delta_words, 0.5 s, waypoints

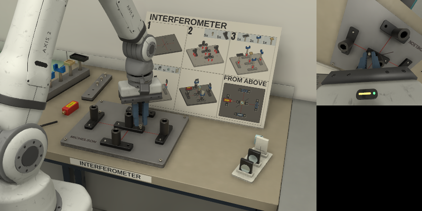R -42 623 992, 0 100 0, -96 0 -26, 13. Base. Camera 670, 1 50 87, 100 -1 0

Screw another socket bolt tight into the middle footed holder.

R down 12 ccw 58 B500500500
